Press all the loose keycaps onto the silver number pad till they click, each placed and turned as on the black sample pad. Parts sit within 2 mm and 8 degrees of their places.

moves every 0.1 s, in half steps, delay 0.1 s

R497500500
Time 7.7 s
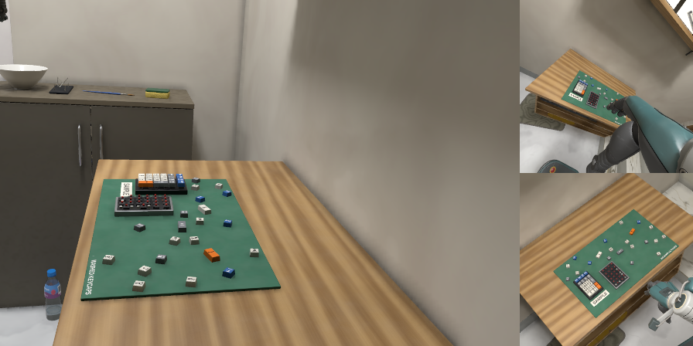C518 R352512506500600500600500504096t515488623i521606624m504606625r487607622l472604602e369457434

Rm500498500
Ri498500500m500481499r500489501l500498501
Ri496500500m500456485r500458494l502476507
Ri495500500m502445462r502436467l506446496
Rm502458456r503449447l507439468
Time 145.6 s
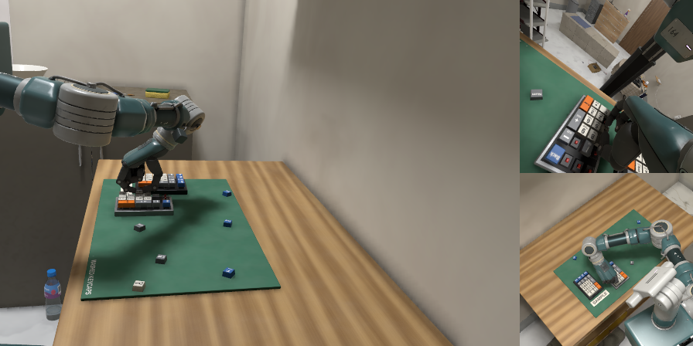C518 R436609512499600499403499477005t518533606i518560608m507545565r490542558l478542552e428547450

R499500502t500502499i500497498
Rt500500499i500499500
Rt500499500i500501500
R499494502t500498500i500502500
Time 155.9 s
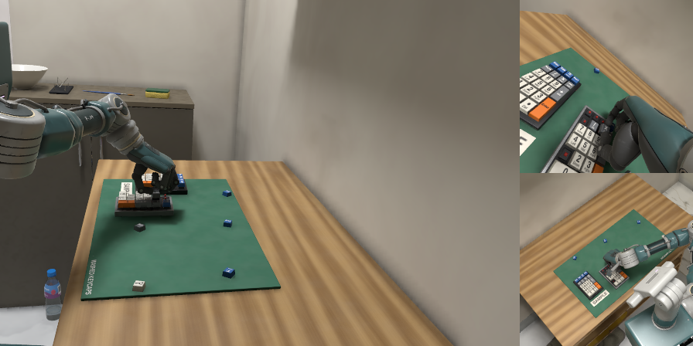C518 R448606504499600502596500526005t518533606i518560608m507545564r490542558l478542552e411550414

hold
hold
R498506503500508500500
R498512503500512500500
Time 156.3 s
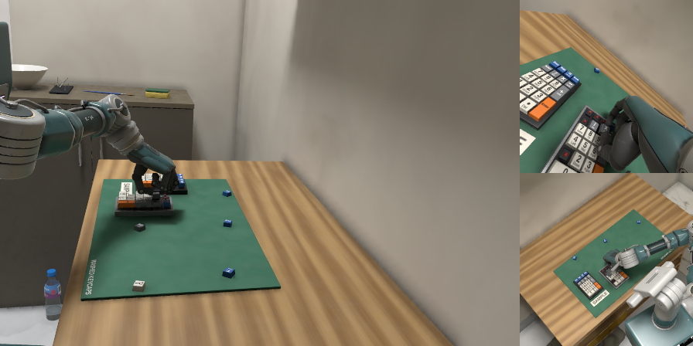C518 R448606504499600502597500526005t518533606i518560608m507545564r490542558l478542552e411550414

R499512504
R499508502
hold
hold
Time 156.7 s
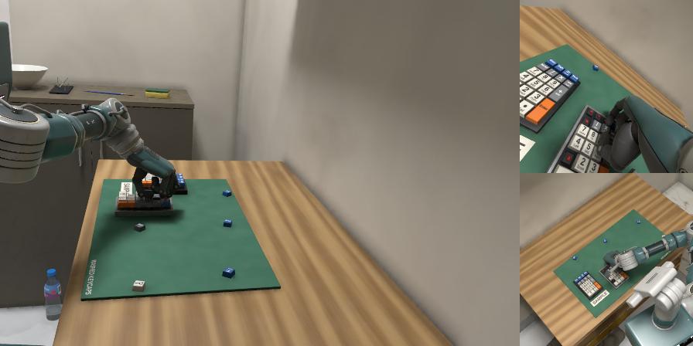C518 R448609504499600502598501521005t518533606i518560608m507545564r490542558l478542552e412552416

hold
R498502503t500503499i500497499
Rt500501500i500499500
R499498502499502502500t500499500i500501500
R499494502t500498500i500501500
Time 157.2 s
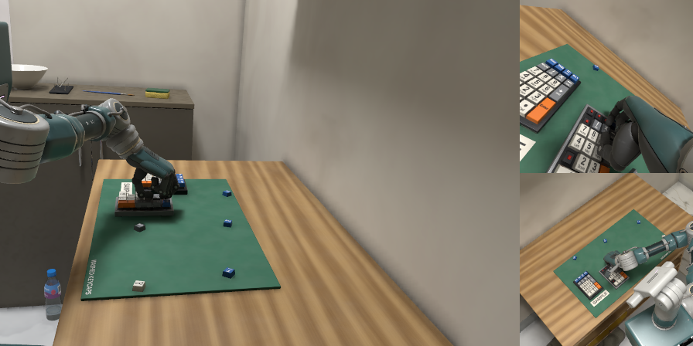C518 R448609505499600502598501521005t517533606i518560608m507545564r490542558l478542552e412552416

R496490502t500497500i500502500
R490486500t500499500i500502500m500499504r500499503l500498502
R479490494498500506500i500502500m500500506r500497503l500498503
R472496490496500515500m500500506r500499506l500499502
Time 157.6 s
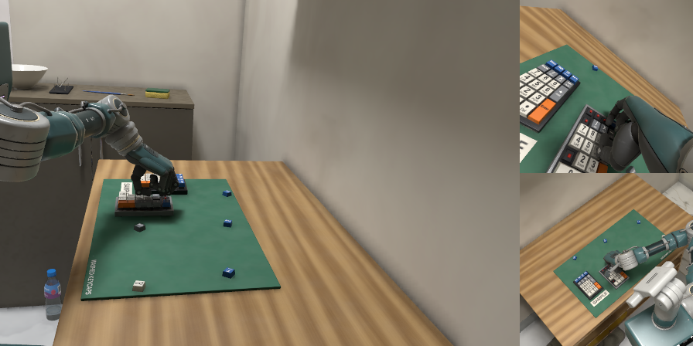C518 R447607504498600502598502521008t517530606i518562608m507544566r490541559l478540553e412552416

R478498495m500500506l501499505
R490498500499498504500m500499504
Rm500499503r500500502
Rr500500502l500500502
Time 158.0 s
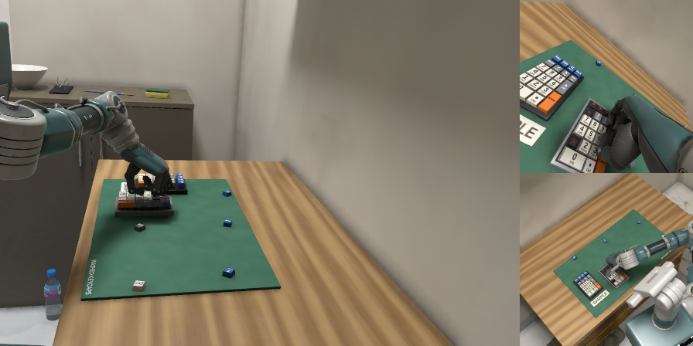C518 R443607503491600500597508521008t517531606i518563608m507544573r490540564l479539558e412551415

R499502502
R499514502
R499526502e499506502
R498520503
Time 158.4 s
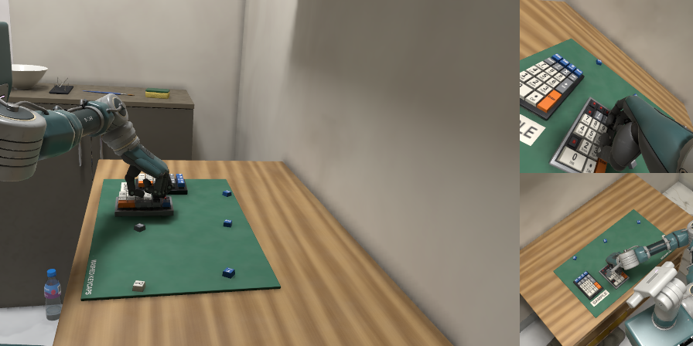C518 R444608503492600500597508521007t517531606i518563607m507543574r490540566l479539559e411551415

Ri499502502
hold
Ri499503503
R494508501i499504504
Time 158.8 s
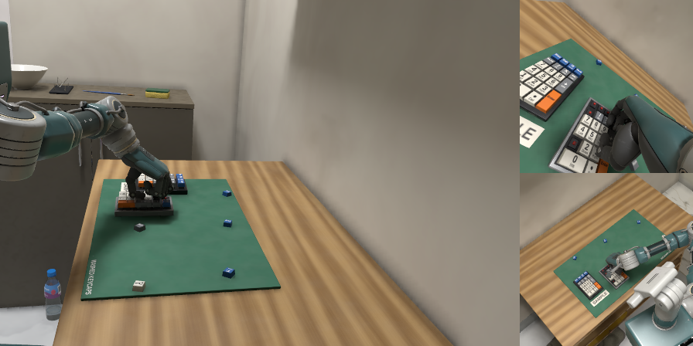C518 R444609503492600501597507521007t517531606i518561605m507543574r490540566l479539559e412551415

R494496501
R497484498i498504505
R507476488499504502500i499504503
R521474473498510499500i499500500
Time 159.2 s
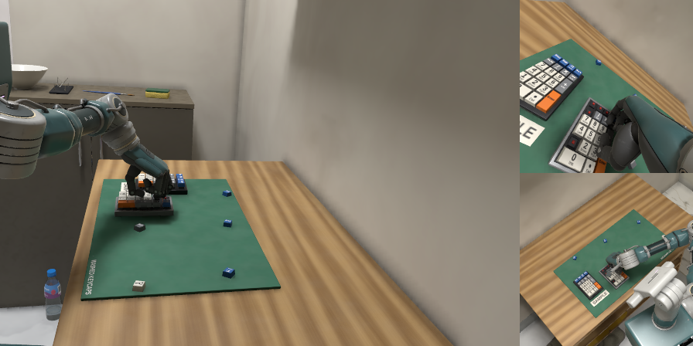C518 R444607502491600500597508521008t517531606i517565610m507543574r490540566l479539559e412550415

R542482447498516499500i500498498
R559492422498520499500
R569498409500524497500e467482461
R572500409498526496500i500499499
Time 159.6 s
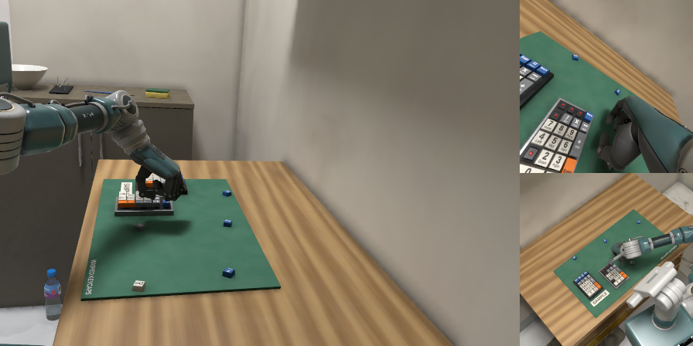C518 R454604489492600500599508509008t517531606i517564608m507543574r490540566l479539559e407548409

R572498409498526496500
R571498408498526496500
R572498406499526494500
R573500408499526494500
